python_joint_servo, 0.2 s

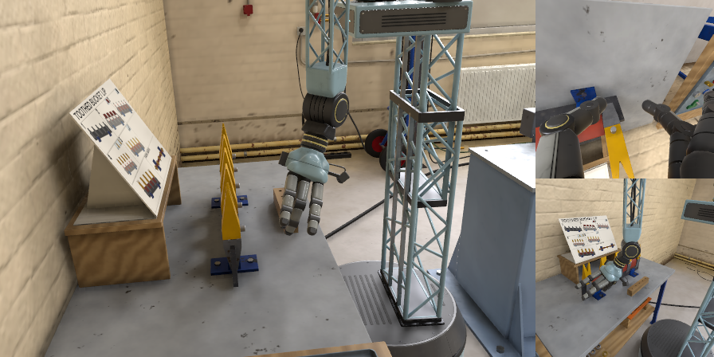R joints -66 68 -2 117 16 -32 -41, 375 529 155, 35 33 -88, -7 94 33, 60, tips 0 -43 176, 30 124 157, 0 40 178, -30 125 157. Torso joints 829. Camera 425 1503 660, -1 -93 -37, -100 2 -4
arm.servo_j([-1.150, 1.179, -0.042, 2.035, 0.277, -0.561, -0.711])
arm.gripper.move(0.060)
arm.move_thumb(0.000, -0.043, 0.176)
arm.move_index(0.030, 0.124, 0.157)
arm.move_middle(0.000, 0.040, 0.178)
arm.move_ring(-0.030, 0.125, 0.157)
torso.move(0.829)

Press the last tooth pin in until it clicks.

finish()
